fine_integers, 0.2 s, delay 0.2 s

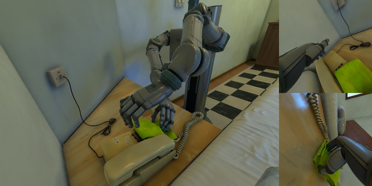R 623 323 20, 65 11 -75, -3 99 11, 60, tips 14 10 122, 21 85 123, 4 85 123, -13 86 119, -28 86 105. L 736 364 140, 23 -8 -97, -95 21 -24, 0, tips 65 -96 80, 23 -88 110, 5 -92 116, -14 -87 111, -33 -77 96. Camera 882 629 404, -44 -75 -49, -83 55 -9
62273,32345,1969,138,24261,1533,5960,1392,1040,12224,2065,8484,12294,400,8515,12279,-1256,8569,11935,-2759,8649,10510,73580,36447,14041,-18727,23375,-3159,0,6455,-9569,7982,2347,-8847,10956,478,-9250,11606,-1365,-8709,11075,-3271,-7693,9577

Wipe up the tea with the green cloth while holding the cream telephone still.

62272,32345,1668,137,24267,1541,6040,1647,951,12221,2073,8491,12294,403,8534,12281,-1252,8573,11932,-2765,8651,10495,73613,36450,13981,-18733,23379,-3160,0,6394,-9589,7943,2298,-8846,10966,476,-9233,11605,-1379,-8709,11031,-3274,-7695,9573
